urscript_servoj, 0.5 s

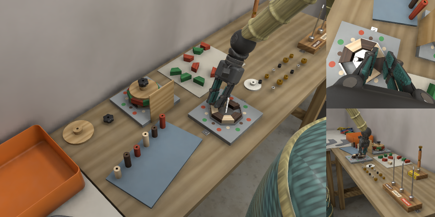R joints 131 5 22 106 11 -39 60, 649 26 61, -27 41 -87, 83 55 0, 24. Torso joints 585. Camera -130 351 865, 69 -11 -71, -18 -98 -2
servoj([2.2789, 0.0909, 0.3896, 1.8439, 0.2004, -0.6850, 1.0444])
rq_move(200)
set_torso([0.585])

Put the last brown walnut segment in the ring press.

servoj([2.2785, 0.0901, 0.3904, 1.8438, 0.2011, -0.6840, 1.0446])
rq_move(166)
